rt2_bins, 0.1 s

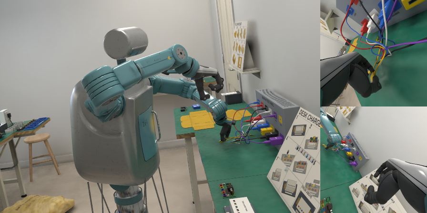R 442 -151 1172, 19 18 -97, 68 68 26, 18, tips 17 24 106, 17 70 108, 7 43 74. L 400 397 833, -21 5 -98, -27 -96 0, 4, tips 18 -33 107, 18 -59 109, 6 -44 67. Base. Camera 600 -1437 1424, -26 94 -20, 96 24 -15

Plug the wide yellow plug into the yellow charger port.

0 128 128 128 128 128 128 208 128 128 128 128 128 128 128 128 128 128 128 128 128 128 128 255 128 128 128 128 128 128 128 128 127 128 128 128
